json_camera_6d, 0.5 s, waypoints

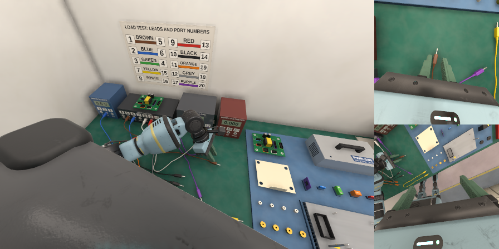R 339 -2 169, 0 68 73, 89 34 -32, 110. L 114 140 632, 46 73 51, -40 68 -62, 24. Base. Head 28 47. Camera 616, 0 -68 -73
{"right": {"position": [0.339, -0.002, 0.169], "rotation": [0.461, -0.651, 0.603, 0.888, 0.336, -0.316], "gripper": 0.110}, "left": {"position": [0.114, 0.140, 0.632], "rotation": [0.796, -0.079, -0.600, -0.396, 0.681, -0.616], "gripper": 0.024}, "base": [0.000, 0.000, 0.000], "head": [0.480, 0.822]}

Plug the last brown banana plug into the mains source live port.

{"right": {"position": [0.339, -0.002, 0.169], "rotation": [0.461, -0.651, 0.604, 0.887, 0.336, -0.316], "gripper": 0.110}, "left": {"position": [0.118, 0.169, 0.661], "rotation": [0.797, -0.080, -0.599, -0.397, 0.679, -0.618], "gripper": 0.024}, "base": [0.000, 0.000, 0.000], "head": [0.480, 0.822]}
